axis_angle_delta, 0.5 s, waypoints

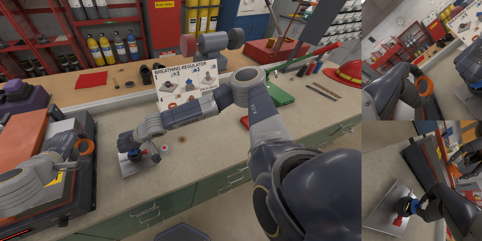R 495 48 112, 44 1 -90, 0 100 1, 1, tips 16 35 123, 16 58 125, 7 45 63, -10 43 56, -22 42 51. L 489 189 221, 40 -7 -91, -91 11 -41, 53, tips 14 -12 124, 23 -79 125, 6 -79 126, -10 -43 56, -22 -42 51. Base. Head -22 47. Camera 108 -29 652, 63 -26 -73, -38 -93 0

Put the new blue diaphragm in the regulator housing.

right position: -0.1 -0.2 -0.1; gripper: 0.0; thumb: 0.2 1.2 -0.4; index: 0.2 -1.2 -0.4; middle: 0.0 0.0 0.0; ring: 0.0 0.0 0.0; little: 0.0 0.0 0.0
left position: 0.0 0.0 0.0; gripper: 3.8; thumb: 0.1 -2.0 -0.3; index: -0.1 0.9 -0.1; middle: 0.0 1.1 -0.2; ring: 0.0 0.1 0.0; little: 0.0 0.0 0.0
base: 0.0 0.0 0.0
